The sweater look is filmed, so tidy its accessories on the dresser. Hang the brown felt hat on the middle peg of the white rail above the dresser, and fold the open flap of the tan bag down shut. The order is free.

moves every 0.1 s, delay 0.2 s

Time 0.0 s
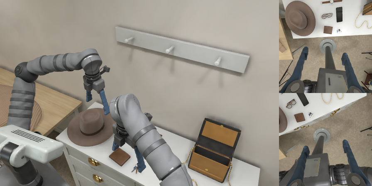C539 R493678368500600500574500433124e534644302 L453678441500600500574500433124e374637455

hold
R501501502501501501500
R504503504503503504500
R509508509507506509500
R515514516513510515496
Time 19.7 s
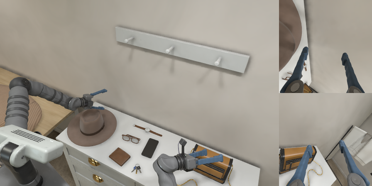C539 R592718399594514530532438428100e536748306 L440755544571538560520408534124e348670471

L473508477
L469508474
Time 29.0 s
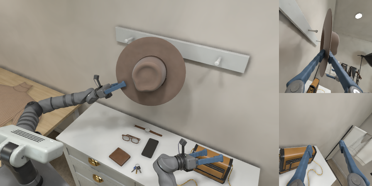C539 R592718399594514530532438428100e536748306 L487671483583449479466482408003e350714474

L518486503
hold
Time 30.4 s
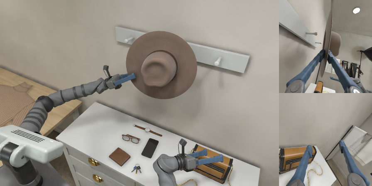C539 R592718399594514530532438428100e536748306 L499663489583451472464491407003e367706478

L520498538
L519499535
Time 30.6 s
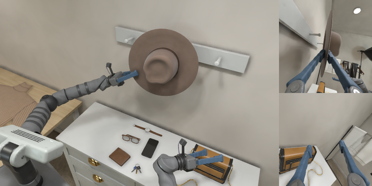C539 R592718399594514530532438428100e536748306 L503662496582451472463491407003e373705478

L518499532
L516499529
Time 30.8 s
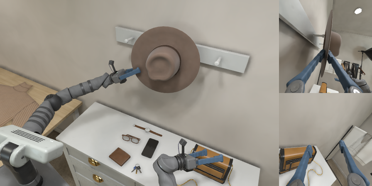C539 R592718399594514530532438428100e536748306 L506662502582451472463491407003e379704478

L514502526
L512504522
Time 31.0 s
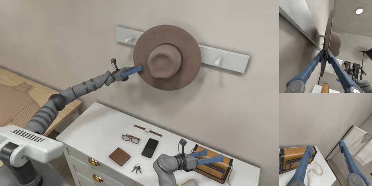C539 R592718399594514530532438428100e536748306 L509662507582451472463491407003e386702477

L509508515
L506511509
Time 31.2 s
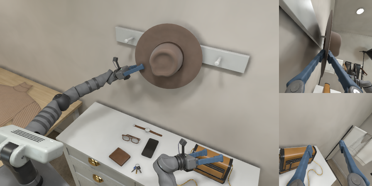C539 R592718399594514530532438428100e536748306 L511662511582451472463491407003e392701475

L503511504
L501509502
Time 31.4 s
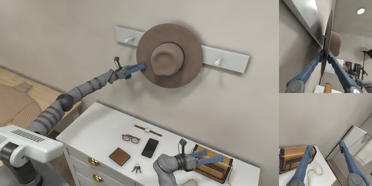C539 R592718399594514530532438428100e536748306 L512664514583451472464491407003e398701474

hold
hold
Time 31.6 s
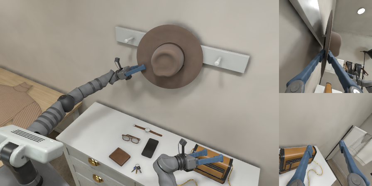C539 R592718399594514530532438428100e536748306 L513665514583451472464491407003e399702473

L500501500
hold
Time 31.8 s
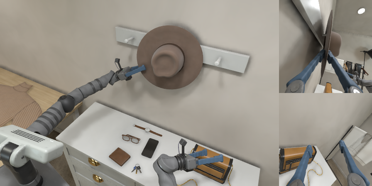C539 R592718399594514530532438428100e536748306 L513666514583451473464491407003e400702473

hold
hold
L500500500500500500516
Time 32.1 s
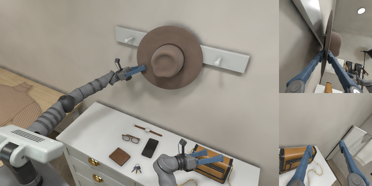C539 R592718399594514530532438428100e536748306 L513667514583451473464491407003e400702473

hold
hold
hold
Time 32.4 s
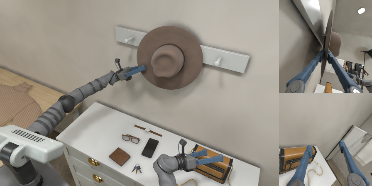C539 R592718399594514530532438428100e536748306 L513667514583451472464491407003e400702473

L500500500
hold
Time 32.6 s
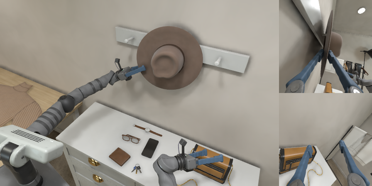C539 R592718399594514530532438428100e536748306 L513667514583451472464491407021e400702473

L500500500500500500505
L499500501499498500500
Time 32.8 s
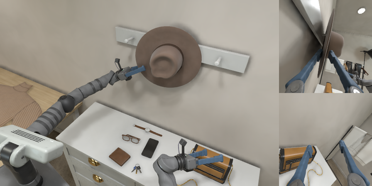C539 R592718399594514530532438428100e536748306 L513667514583451473464491407022e400702473

L499501503498495501513
L497503507495490503500
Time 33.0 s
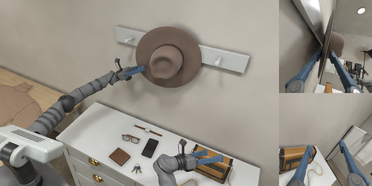C539 R592718399594514530532438428100e536748306 L513666514583451472464491407027e400702473

L496505510493486504514
L493508513491482505500
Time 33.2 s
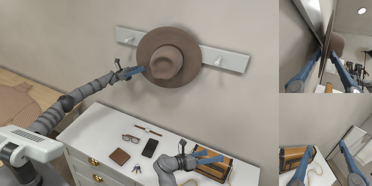C539 R592718399594514530532438428100e536748306 L512666515583451474465490407040e398703474

L490511514491481506506
L485513515492484506500
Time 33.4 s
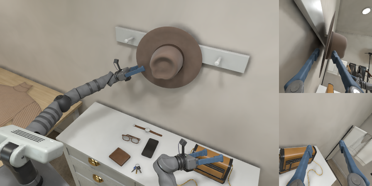C539 R592718399594514530532438428100e536748306 L512667516585451482472487405053e392704476

L480516515494487505504
L475516510496492503500
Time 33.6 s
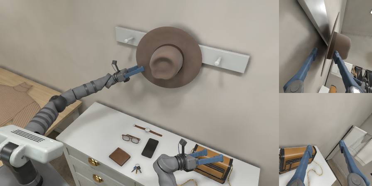C539 R592718399594514530532438428100e536748306 L511668518588453493482481403059e384706477

L470516502498496501510
L465514487
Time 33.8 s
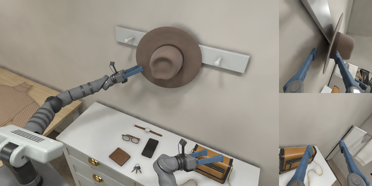C539 R592718399594514530532438428100e536748306 L508670521590456502491477403063e378707477

L460512473500500500513
L456510457500500500500
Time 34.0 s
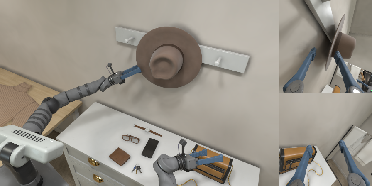C539 R592718399594514530532438428100e536748306 L504673522590457506494475403073e373710477

L454508447500500500510
L456506444e443521485
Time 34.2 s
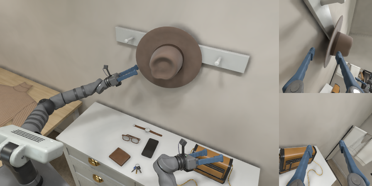C539 R592718399594514530532438428100e536748306 L498675519590457506495475403086e365712477

L460505448501501500504
L469504458
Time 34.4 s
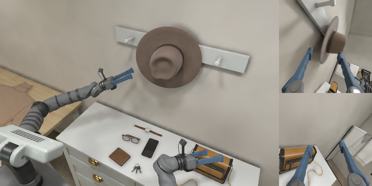C539 R592718399594514531532438428100e536748306 L491677511590457507495474403096e356716475

L478503470
L488501482
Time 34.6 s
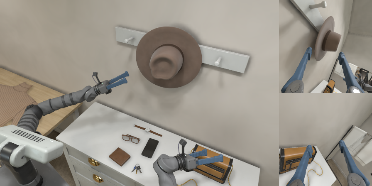C539 R592718399594514531532438428100e536748306 L484677503590457507495474403100e347720473

L494500491
hold
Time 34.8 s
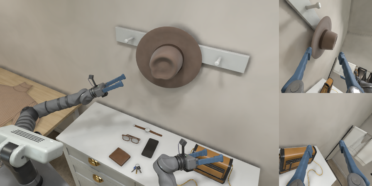C539 R592718399594514530532438428100e536748306 L480678497590457507495475403100e342721471

hold
hold
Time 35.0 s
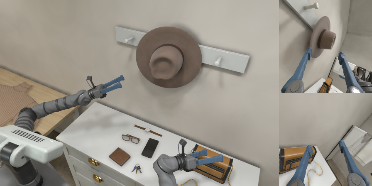C539 R592718399594514530532438428100e536748306 L478678495590457506495475403100e340722470

hold
L500500500
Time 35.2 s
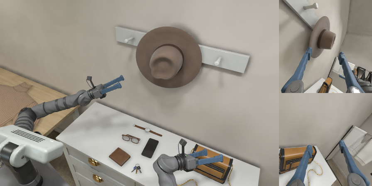C539 R592718399594514530532438428100e536748306 L478678495590457506494475403100e340722470

hold
hold
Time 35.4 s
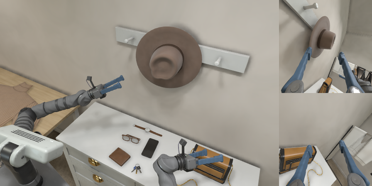C539 R592718399594514530532438428100e536748306 L478678495590457506494475403100e340722470

hold
hold
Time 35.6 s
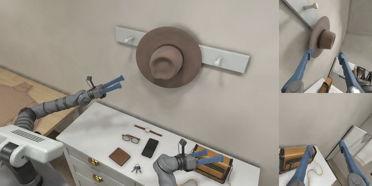C539 R592718399594514530532438428100e536748306 L478678495590457506494475403100e340722470

hold
hold
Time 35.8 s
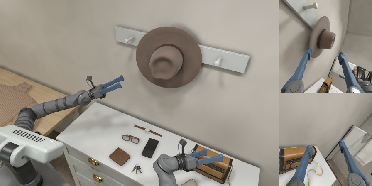C539 R592718399594514530532438428100e536748306 L478678495590457506494475403100e340722470

done
